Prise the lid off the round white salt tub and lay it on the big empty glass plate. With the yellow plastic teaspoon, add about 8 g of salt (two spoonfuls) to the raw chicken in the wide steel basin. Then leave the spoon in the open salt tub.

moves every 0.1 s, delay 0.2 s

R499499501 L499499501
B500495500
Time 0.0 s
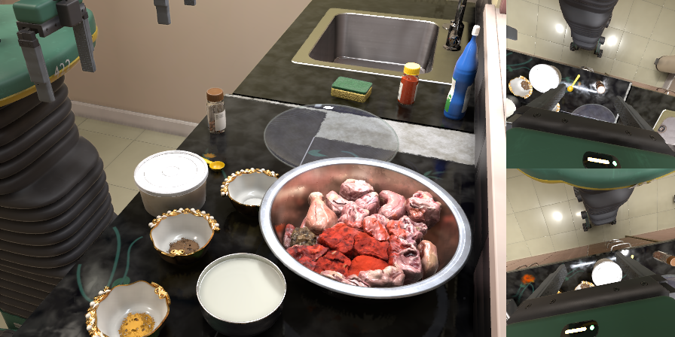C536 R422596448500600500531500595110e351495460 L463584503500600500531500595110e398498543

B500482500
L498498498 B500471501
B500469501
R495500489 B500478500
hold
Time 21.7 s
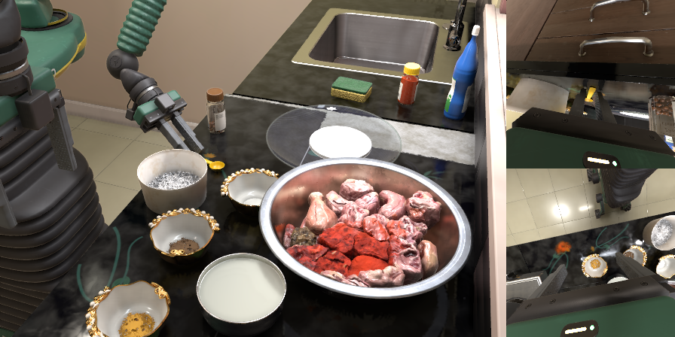C536 R434599376500600500531500595110e375506422 L468657483563557447565500576022e450553554

hold
hold
L499498501500500500494
hold
L500499500500500500496
hold
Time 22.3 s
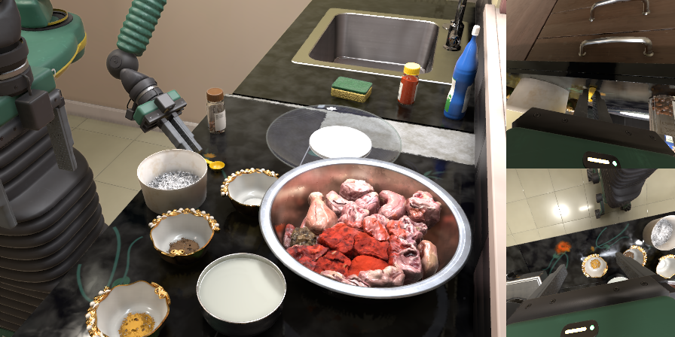C536 R434599376500600500531500595110e375506422 L468657483563557447565500576011e450553554

L499499501500500500496
hold
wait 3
Le500493485
Le499486469
Le497484461
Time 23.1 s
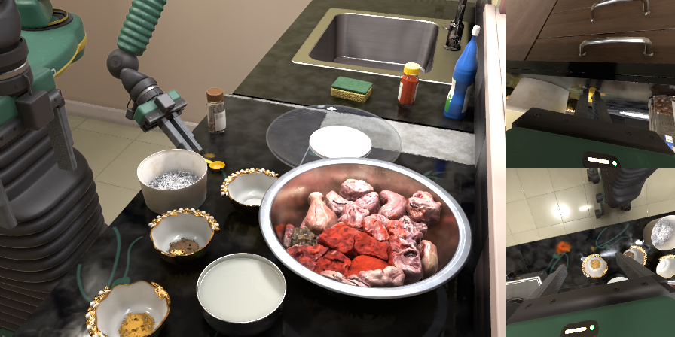C536 R433599376500600500531500595110e375506422 L468657483563557447565500576011e450553554

Le494485458
Le493487460
Le491490460
L500495500e489488466
L499485500e488479483
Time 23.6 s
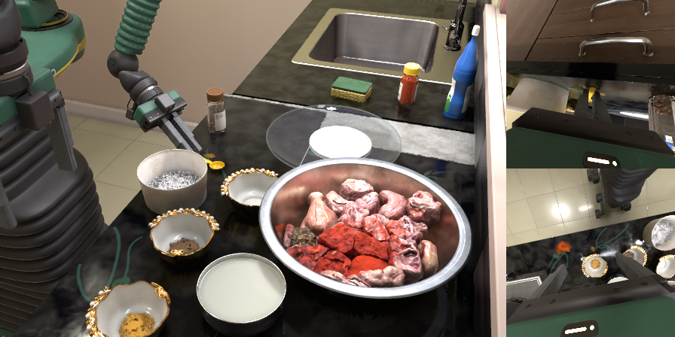C536 R433599376500600500531500595110e375506422 L468657483563557447565500576011e449545535

L499474501502499503500
L499464501506500507500
L498458500509501510500
L496458499510501512500
L495463496512501513500
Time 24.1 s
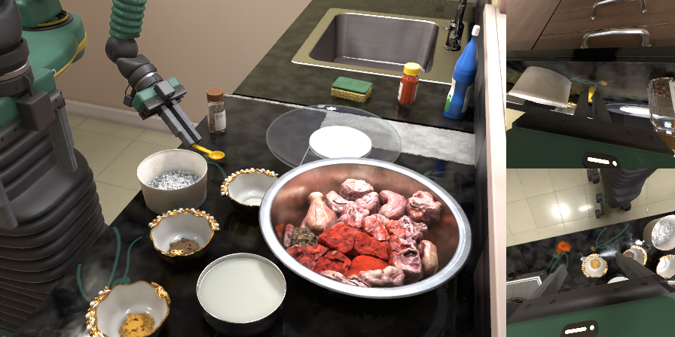C536 R434600376500600500531500595110e375505422 L469647483560562449564500577011e438528527

L492472492513502513500
L489481489513503513500
L488487485512503513500
L487490483512503513500
L486492483513504513500
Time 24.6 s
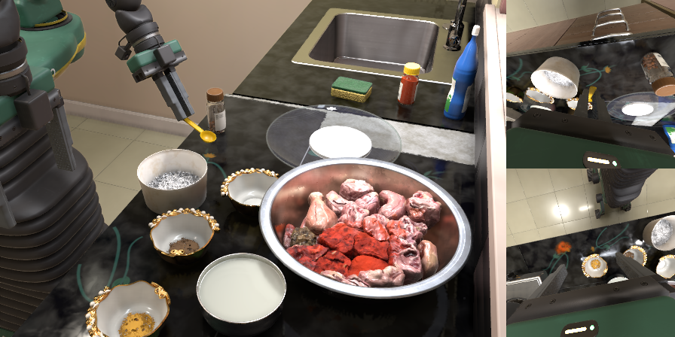C536 R433599376500600500531500595110e375506422 L465630479542583464567499575011e410504529

L487492483513504513500
L487493483513504512500
L488494483512504512500
L488494483512504513500
L490494485511503511500
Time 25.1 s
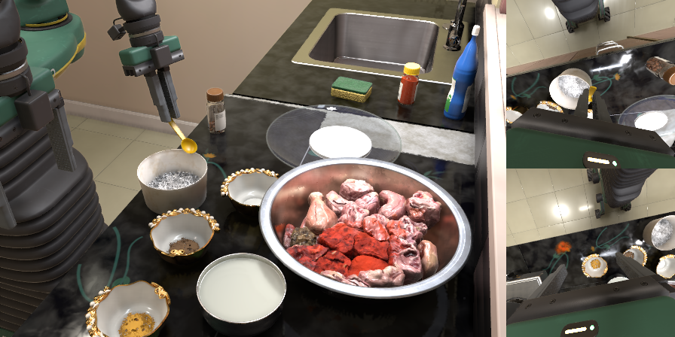C536 R433599376500600500531500595110e375506422 L459626469518597483572499570011e404505518

L494497493506501506500
L497499500
hold
hold
hold
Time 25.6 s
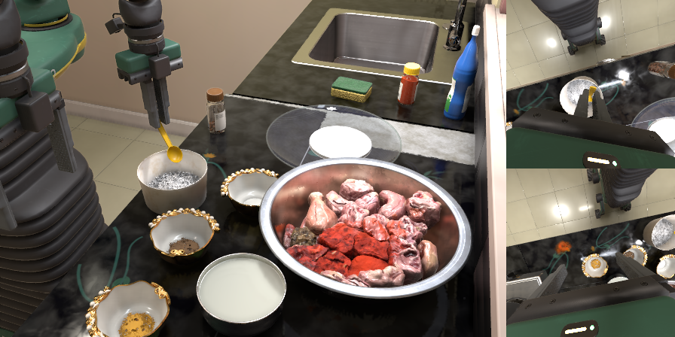C536 R434600376500600500531500595110e375505422 L455625463503600497574500567011e408510510

hold
hold
L500498502
hold
hold
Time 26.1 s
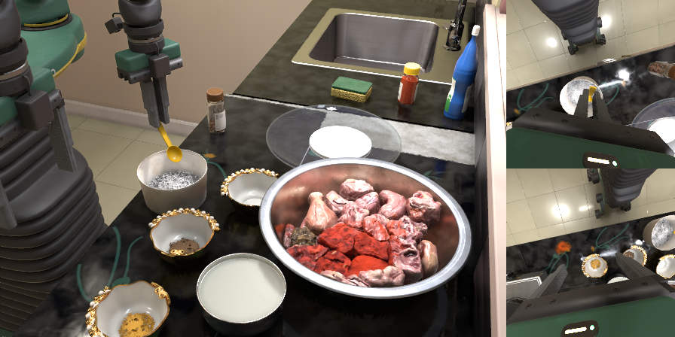C536 R434600376500600500531500595110e375505422 L455625463503600496574500567011e408509510

hold
L499512502503501503500
L498524502507501506500
L499528501507500506500
L500525500505500504500
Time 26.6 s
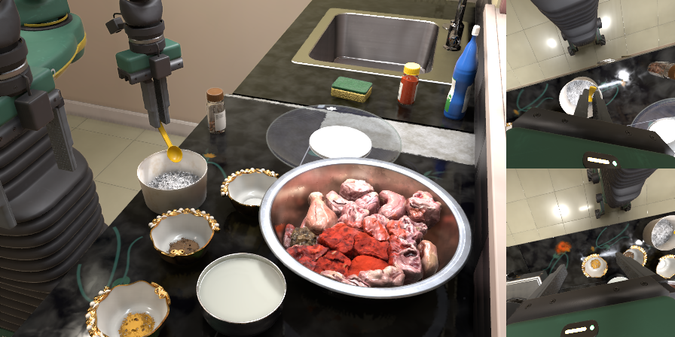C536 R433599376500600500531500595110e375505422 L455626463501600498575500566011e410511509

L500520500
L500515500
L502509498499500499500
L505505495498500498500
L507503492496500497500
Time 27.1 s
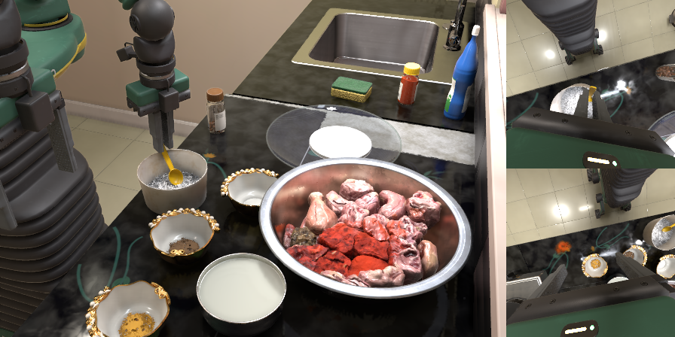C536 R434600376500600500531500595110e375505422 L455639463495600506575500566011e417520501

L508502491495500496500
L508502492495500495500
L507503493493500494500
L505503495491500492500
L503503497489500491500
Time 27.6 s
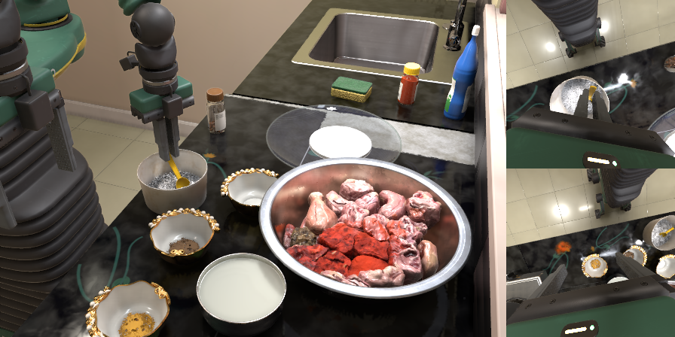C536 R433599376500600500531500595110e375505422 L459642459500600500575500566011e418521501

L502501498489500491500
L501498499490500492500
L500492501494500495500
L499487502497500497500
L498486502497500497500
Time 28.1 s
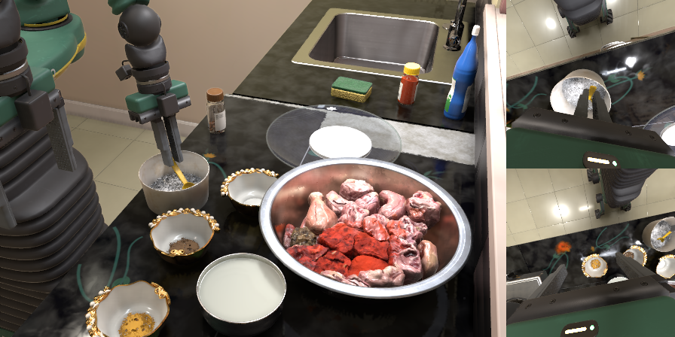C536 R433599376500600500531500595110e375505422 L461643456516597482575500566011e415517505

L496489503494500495500
L494492504491500492500
L493493505488500490500
L493494505487500489500
L494495504486500488500
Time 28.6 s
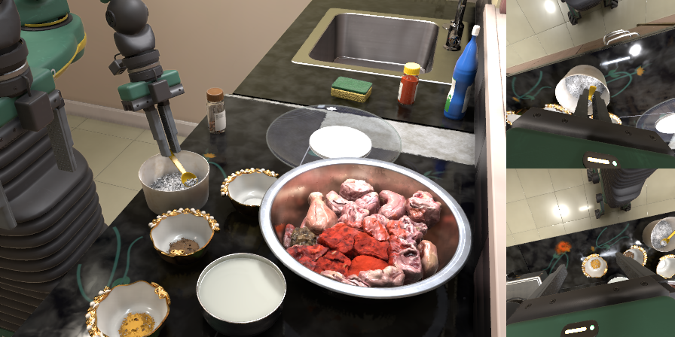C536 R433600376500600500531500595110e375505422 L460638457525593473575500566011e411511509

L495495502486500488500
L496495501486500488500
L496495500486500488500
L497494500487500489500
L499495500491500493500
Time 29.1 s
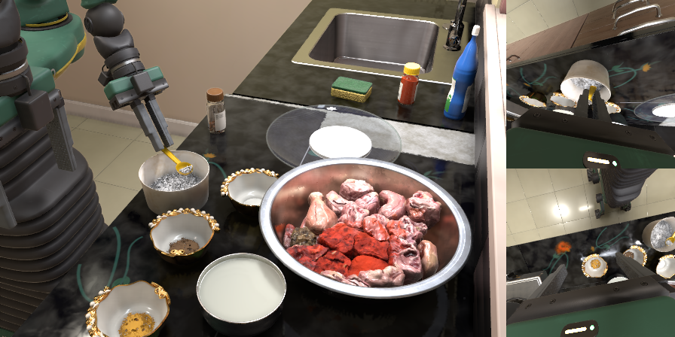C536 R433599376500600500531500595110e375506422 L457636458543576452575500566011e411510512

hold
hold
hold
hold
hold
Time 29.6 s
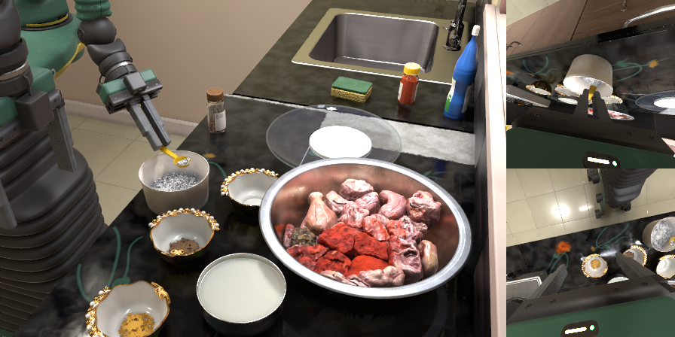C536 R434600376500600500531500595110e375506422 L456635458551564443575500566011e415514510

hold
L515490493498499498500
L532482485496497496500
L538479482496497495500
L538478482495497495500
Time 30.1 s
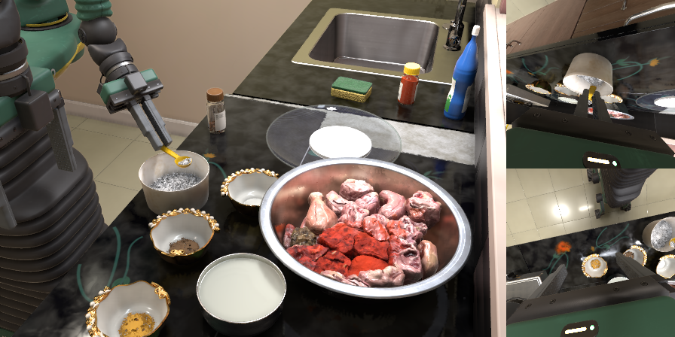C536 R433599376500600500531500595110e375506422 L459633456552563442574500567011e415514510

L538478483495497495500
L539479483495497495500
L538482482495497495500
L538484482494497494500
L537487483494497494500
